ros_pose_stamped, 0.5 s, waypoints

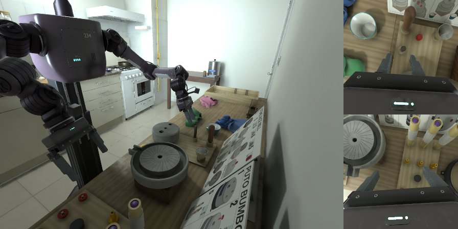R 503 -286 218, 48 13 -87, 25 -97 0, 110. L 595 265 144, 42 5 -91, 10 -100 0, 45. Base. Camera 887 -483 537, -45 79 -42, 87 49 1
right_pose: {position: {x: 0.5031, y: -0.2857, z: 0.2179}, orientation: {x: -0.958, y: -0.124, z: -0.255, w: 0.034}}
right_gripper: {position: 0.1100}
left_pose: {position: {x: 0.5951, y: 0.2650, z: 0.1443}, orientation: {x: -0.975, y: -0.048, z: -0.215, w: 0.013}}
left_gripper: {position: 0.0452}
base: {forward: 0.0000, left: 0.0000, turn_left: 0.000}

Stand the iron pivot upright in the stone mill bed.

right_pose: {position: {x: 0.5031, y: -0.2856, z: 0.2180}, orientation: {x: -0.958, y: -0.124, z: -0.255, w: 0.034}}
left_pose: {position: {x: 0.6299, y: 0.2616, z: 0.0711}, orientation: {x: -0.975, y: -0.053, z: -0.216, w: 0.011}}
base: {forward: -0.0001, left: 0.0001, turn_left: 0.000}
